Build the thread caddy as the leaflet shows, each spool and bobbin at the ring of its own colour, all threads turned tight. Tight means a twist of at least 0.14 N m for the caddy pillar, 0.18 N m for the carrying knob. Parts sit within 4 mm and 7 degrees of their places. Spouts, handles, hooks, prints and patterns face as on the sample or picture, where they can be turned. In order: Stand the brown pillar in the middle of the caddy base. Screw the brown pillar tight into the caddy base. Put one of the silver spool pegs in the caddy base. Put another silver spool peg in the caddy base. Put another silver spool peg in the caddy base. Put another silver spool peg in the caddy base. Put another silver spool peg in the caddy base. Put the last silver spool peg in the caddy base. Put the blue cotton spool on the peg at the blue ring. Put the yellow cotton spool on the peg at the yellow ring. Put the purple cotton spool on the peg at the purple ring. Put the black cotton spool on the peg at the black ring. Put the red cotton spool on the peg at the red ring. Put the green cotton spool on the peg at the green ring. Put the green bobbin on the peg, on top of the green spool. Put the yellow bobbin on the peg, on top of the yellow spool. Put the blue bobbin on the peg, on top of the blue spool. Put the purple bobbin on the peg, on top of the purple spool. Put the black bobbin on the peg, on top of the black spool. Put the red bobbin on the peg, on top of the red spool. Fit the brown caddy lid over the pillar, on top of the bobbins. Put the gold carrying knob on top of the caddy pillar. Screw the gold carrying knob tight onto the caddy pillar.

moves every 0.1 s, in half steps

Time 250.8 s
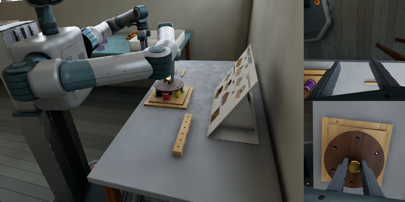C530 R510623508500600500589500454030e497563424 L479609577500600500516500599070e417566629

R497502497500648500500
R497502497500648500500
R497502497500648500500
R496502499500648500500
R496502499500650500500
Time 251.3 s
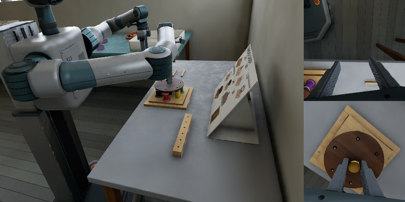C530 R510623508500600500508500400030e497564424 L479609577500600500516500599070e417566629

R496502499500650500500
R496502499500650500500
R496502499502648501500
R496502499502640501500e499518504
R496502499502602501500
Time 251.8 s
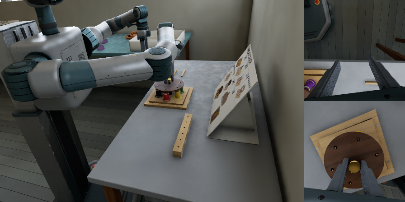C530 R510623508500600500419500441030e496565424 L479609577500600500516500599070e417566629

R498502499500560500500
R498502499500524500500
hold
hold
hold
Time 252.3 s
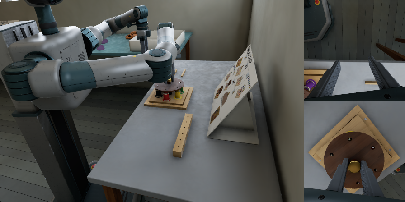C530 R510623508500600500407500464030e496566425 L479609577500600500516500599070e416566629

R498502499500500500511
hold
hold
hold
R496496499500478500500
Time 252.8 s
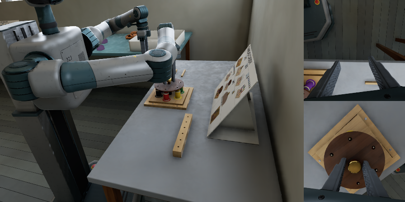C530 R510623508500600500407500463041e496567425 L479609577500600500516500599070e416566629

R496496499500436500500
R496498499500396500500
R499498497502372501500
R499498497502364501500
R499498497500362500500
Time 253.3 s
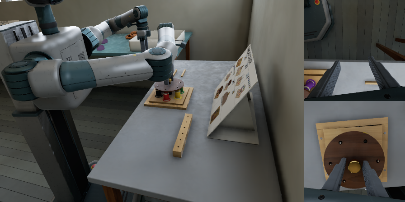C530 R510623508500600500456500410041e496565424 L479609577500600500516500599070e416566629

R497498497501362498500
R496498499501362498500
R498496499500360500500
R498496499500360500500
R498496499500360500500
